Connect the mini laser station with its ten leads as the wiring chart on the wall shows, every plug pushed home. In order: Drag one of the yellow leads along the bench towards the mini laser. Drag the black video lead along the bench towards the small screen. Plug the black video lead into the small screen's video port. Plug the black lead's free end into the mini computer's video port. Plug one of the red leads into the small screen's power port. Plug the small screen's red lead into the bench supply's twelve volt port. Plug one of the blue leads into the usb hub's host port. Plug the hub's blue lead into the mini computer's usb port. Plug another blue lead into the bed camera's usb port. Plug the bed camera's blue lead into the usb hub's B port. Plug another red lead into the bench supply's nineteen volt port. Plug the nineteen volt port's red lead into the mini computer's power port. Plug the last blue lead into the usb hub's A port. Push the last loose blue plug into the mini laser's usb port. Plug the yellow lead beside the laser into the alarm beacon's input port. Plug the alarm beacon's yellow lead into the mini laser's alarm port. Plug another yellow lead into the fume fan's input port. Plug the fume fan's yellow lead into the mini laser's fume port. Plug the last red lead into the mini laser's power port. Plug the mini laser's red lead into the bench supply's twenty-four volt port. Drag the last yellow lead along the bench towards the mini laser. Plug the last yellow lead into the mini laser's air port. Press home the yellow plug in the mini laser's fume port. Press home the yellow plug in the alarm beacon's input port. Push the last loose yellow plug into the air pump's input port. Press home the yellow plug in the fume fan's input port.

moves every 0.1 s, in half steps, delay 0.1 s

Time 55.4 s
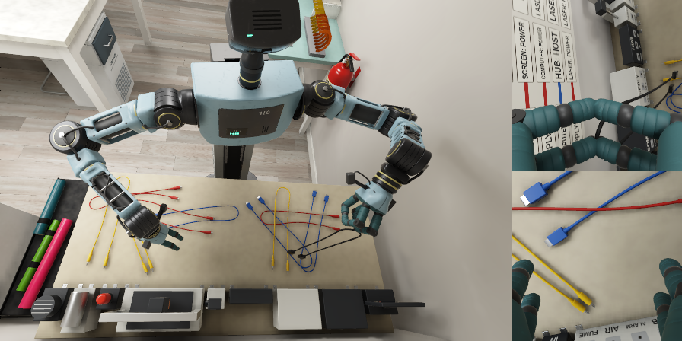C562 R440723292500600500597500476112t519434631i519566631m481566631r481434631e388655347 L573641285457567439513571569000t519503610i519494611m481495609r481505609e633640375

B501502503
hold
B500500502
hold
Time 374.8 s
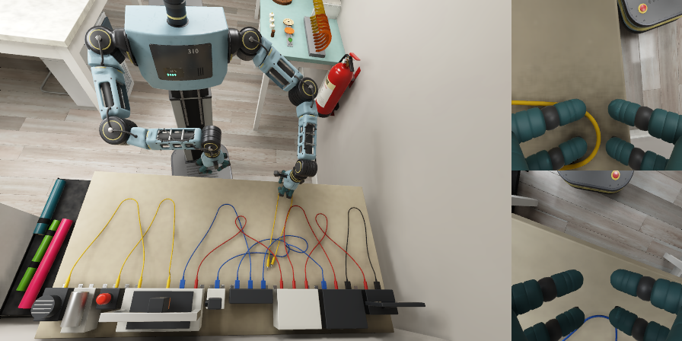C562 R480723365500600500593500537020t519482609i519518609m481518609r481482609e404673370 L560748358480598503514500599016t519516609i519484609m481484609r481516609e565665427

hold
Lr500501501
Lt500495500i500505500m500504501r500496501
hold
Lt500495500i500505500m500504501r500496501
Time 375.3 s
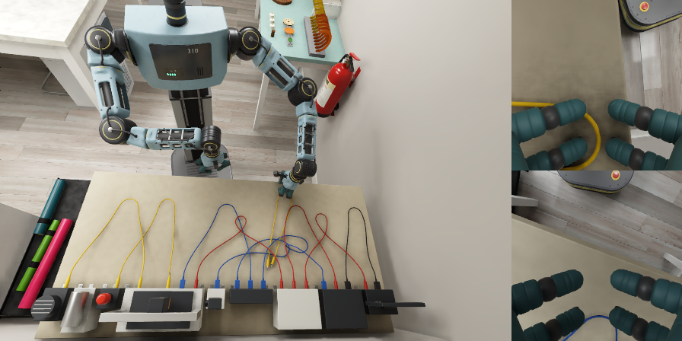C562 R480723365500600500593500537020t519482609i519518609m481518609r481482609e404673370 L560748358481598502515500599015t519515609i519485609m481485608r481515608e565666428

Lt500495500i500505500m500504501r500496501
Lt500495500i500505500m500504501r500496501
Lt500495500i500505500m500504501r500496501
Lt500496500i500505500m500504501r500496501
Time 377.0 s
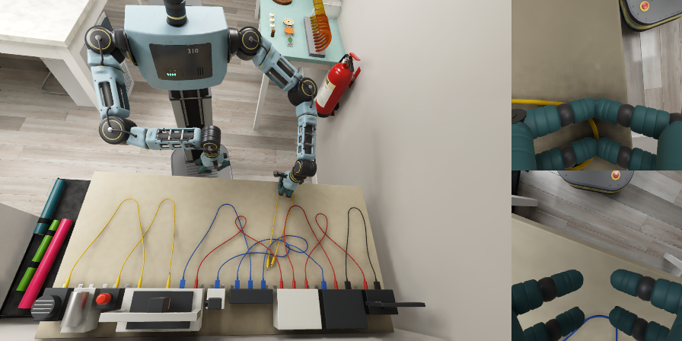C562 R480722365500600500593500537020t519482609i519518609m481518609r481482609e404673370 L560748358481598502515501599000t519503610i519494611m481494609r481505609e565666427

R394500483 L497478504
R370500479 L495464503
R354500478 L495450504
R350500475 L498440505
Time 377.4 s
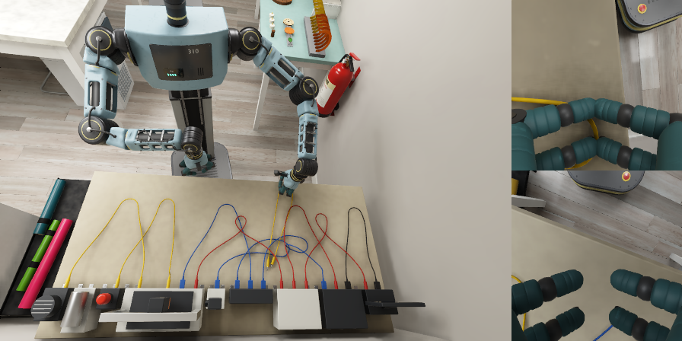C562 R462722361501600499593499537020t519482609i519518609m481518609r481482609e388674369 L560745358480598503514499599000t519503610i519494611m481494609r481506609e566664428

R350500475 L498428505
R350500475 L499416507
R350500475 L500404509
R348500476 L498392510498500501500
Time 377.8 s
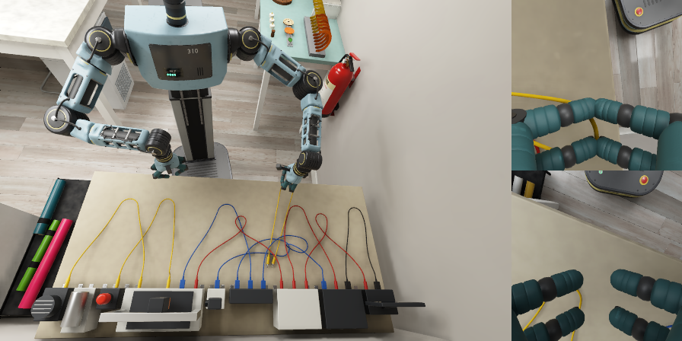C562 R433722356501600500593499537020t519482609i519518609m481518609r481482609e358669376 L560730359481598503514500599000t519503610i519494611m481494609r481506609e570658432

R350500475 L497380512487500500500
R350500475 L498370514475500499500
R352498474 L498364519463500498500
R357498476 L499360521458500496500
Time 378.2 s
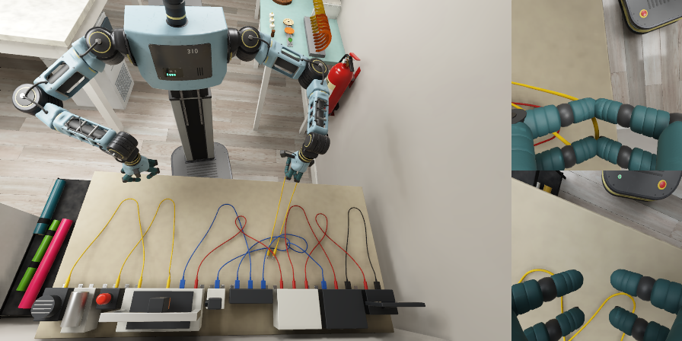C562 R410723352501600500593499537020t519482609i519518609m481518609r481482609e344662385 L560711360482598493514509599000t519503610i519494611m481494609r481506609e573652439

R375498481 L498358519454500496500
R399498485 L498358519454500496500
R437498490 L499360516454500496500
L498364514455500495500
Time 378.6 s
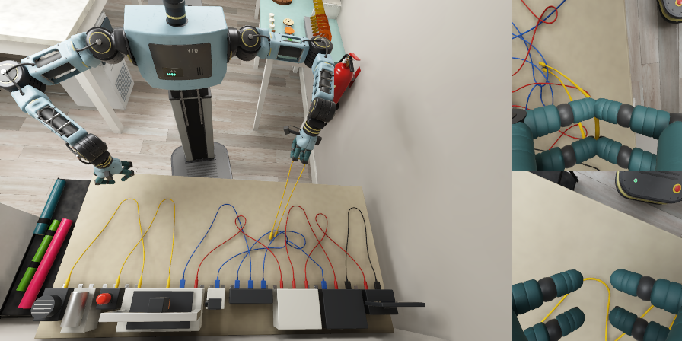C562 R389722348501600500593499537020t519482609i519518609m481518609r481482609e332652396 L560686363485593467515536592000t519503610i519494611m481494609r481506609e576641455

L499374512458502496500
L499382512461502497500e486472562
L501394511465502497500
L500404509470500497500
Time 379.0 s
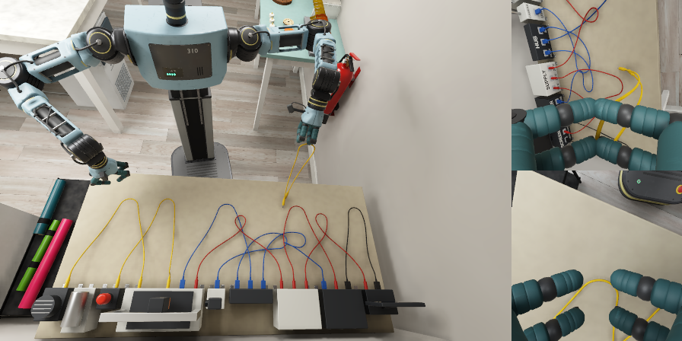C562 R387722347500600500593500537020t519482609i519518609m481518609r481482609e331651397 L560664364488582445517557581000t519503610i519494611m481494609r481506609e574633469

L499418507474500497500
R498500501 L498430505479500499500
L499442503
L501452502
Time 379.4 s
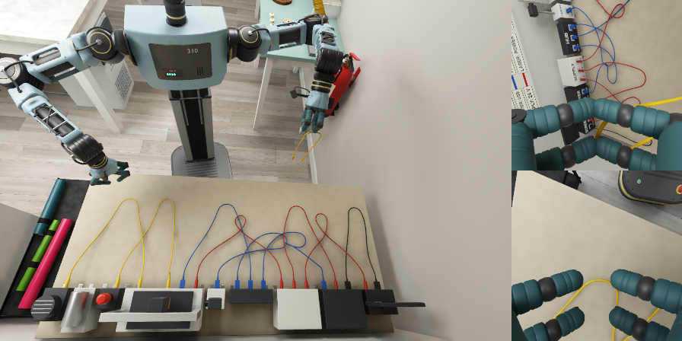C562 R387722347500600500593500537020t519482609i519518609m481518609r481482609e331651397 L560650365489573433518568571000t519503610i519494611m481494609r481506609e572631475

L500464500
L498476501
L499486503
hold
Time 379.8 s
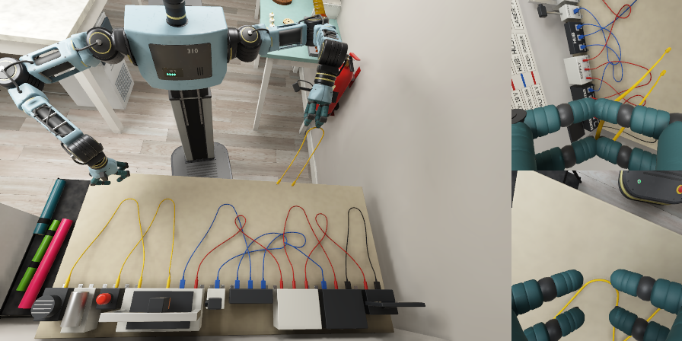C562 R387722347500600500593500537020t519482609i519518609m481518609r481482609e331651397 L560644365489573432518568571000t519503610i519494611m481494609r481506609e572631473

hold
hold
hold
hold
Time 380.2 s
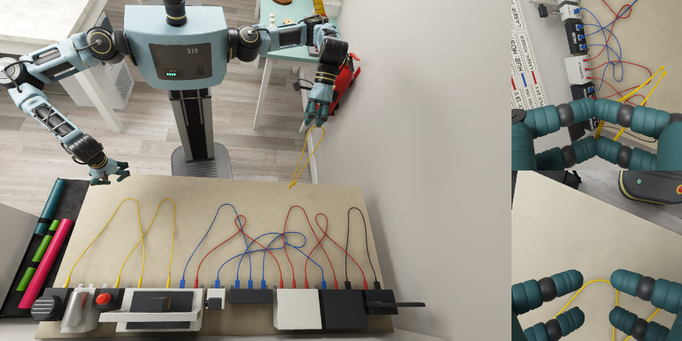C562 R387722347500600500593500537020t519482609i519518609m481518609r481482609e331651397 L560643365489573432518569571000t519503610i519494611m481494609r481506609e572631473

hold
R501500502
L499500503
hold
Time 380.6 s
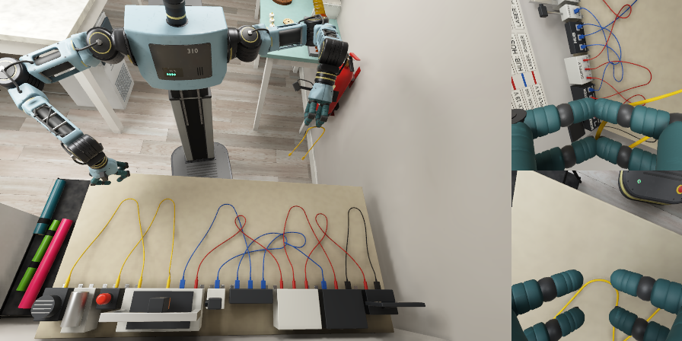C562 R387722347500600500593500537020t519482609i519518609m481518609r481482609e331651397 L560643365489573432518569571000t519503610i519494611m481494609r481506609e572631473

hold
hold
hold
hold
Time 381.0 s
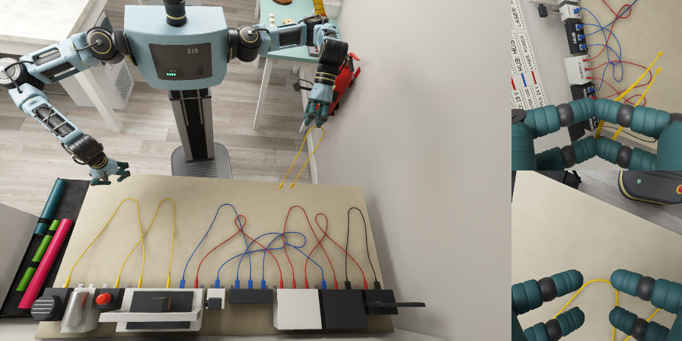C562 R387722347500600500593500537020t519482609i519518609m481518609r481482609e331651397 L560644365489573432518569571000t519503610i519494611m481494609r481506609e572631473

hold
hold
hold
hold
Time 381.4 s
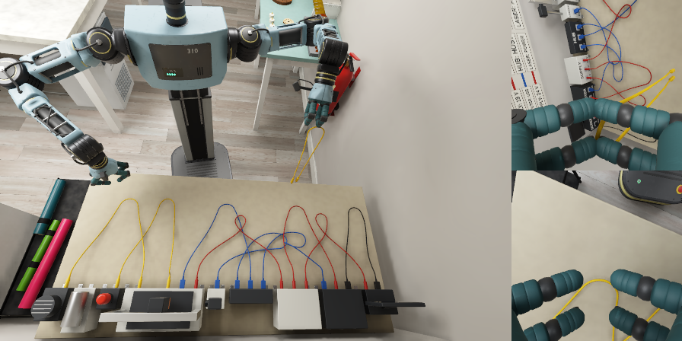C562 R387722347500600500593500537020t519482609i519518609m481518609r481482609e331651397 L560644365489573432518569571000t519503610i519494611m481494609r481506609e572631473

hold
hold
hold
hold
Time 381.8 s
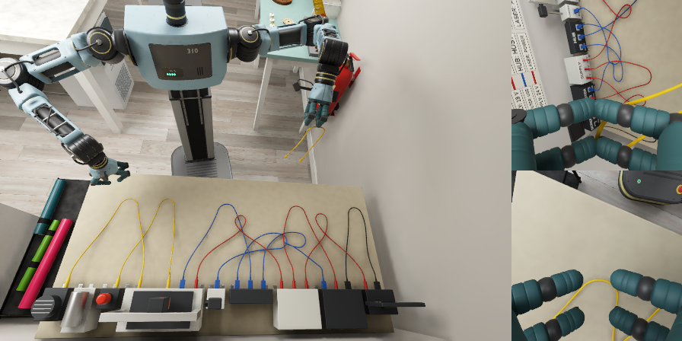C562 R387722347500600500593500537020t519482609i519518609m481518609r481482609e331651397 L560644365489573432518569571000t519503610i519494611m481494609r481506609e572631473

hold
hold
hold
hold
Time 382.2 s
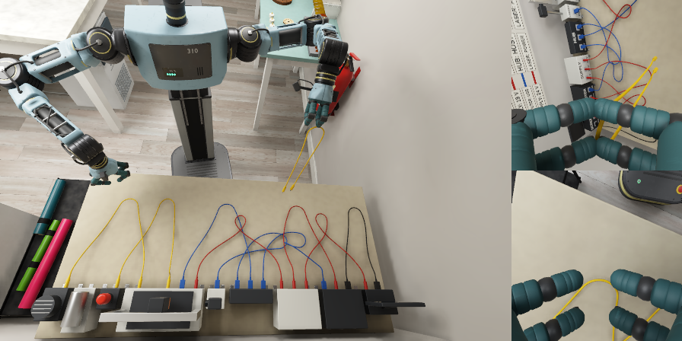C562 R387722347500600500593500537020t519482609i519518609m481518609r481482609e331651397 L560644365489573432518569571000t519503610i519494611m481494609r481506609e572631473

hold
hold
hold
hold
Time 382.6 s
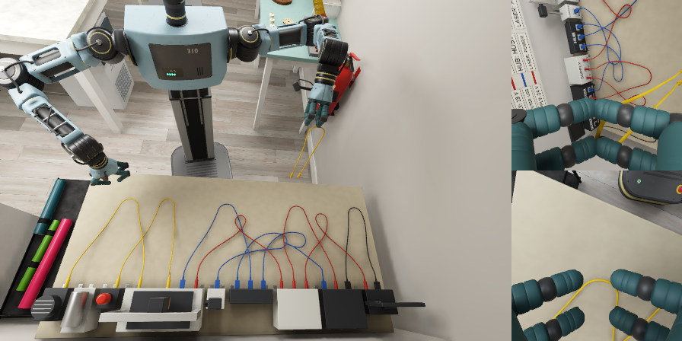C562 R387722347500600500593500537020t519482609i519518609m481518609r481482609e331651397 L560644365489573432518569571000t519503610i519494611m481494609r481506609e572631473

hold
hold
hold
hold
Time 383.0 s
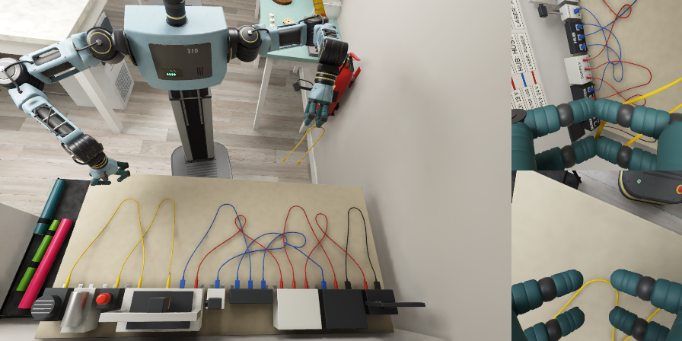C562 R387722347500600500593500537020t519482609i519518609m481518609r481482609e331651397 L560644365489573432518569571000t519503610i519494611m481494609r481506609e572631473

hold
hold
hold
hold
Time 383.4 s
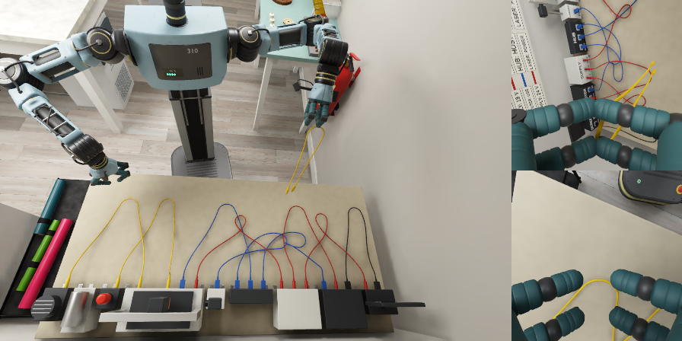C562 R387722347500600500593500537020t519482609i519518609m481518609r481482609e331651397 L560644365489573432518569571000t519503610i519494611m481494609r481506609e572631473

hold
hold
hold
hold
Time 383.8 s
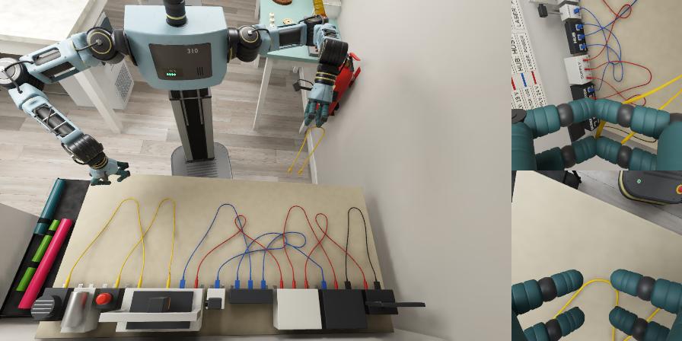C562 R387722347500600500593500537020t519482609i519518609m481518609r481482609e331651397 L560644365489573432518569571000t519503610i519494611m481494609r481506609e572631473

hold
hold
hold
hold
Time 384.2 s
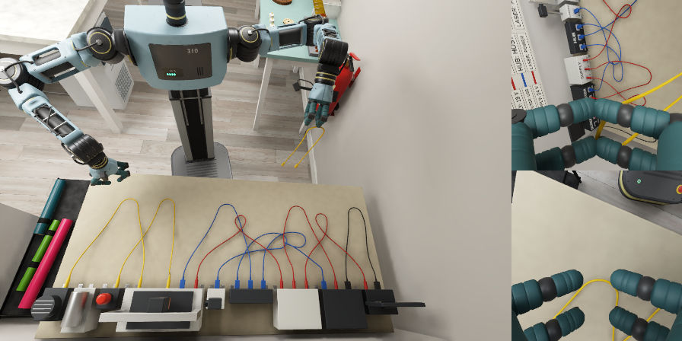C562 R387722347500600500593500537020t519482609i519518609m481518609r481482609e331651397 L560644365489573432518569571000t519503610i519494611m481494609r481506609e572631473

hold
hold
hold
hold
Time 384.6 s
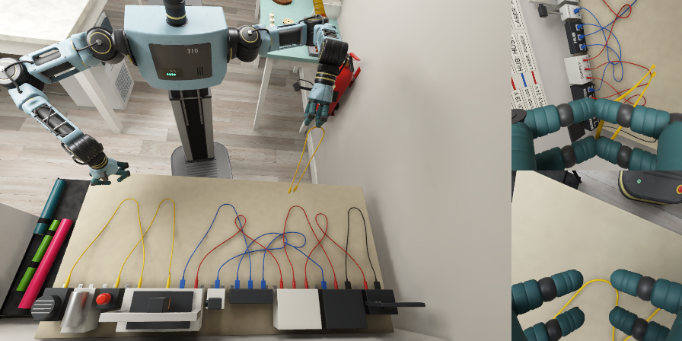C562 R387722347500600500593500537020t519482609i519518609m481518609r481482609e331651397 L560644365489573432518569571000t519503610i519494611m481494609r481506609e572631473

hold
hold
hold
hold
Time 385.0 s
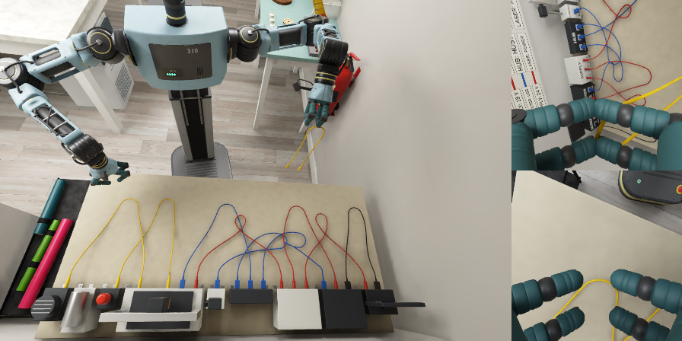C562 R387722347500600500593500537020t519482609i519518609m481518609r481482609e331651397 L560644365489573432518569571000t519503610i519494611m481494609r481506609e572631473

hold
hold
hold
hold
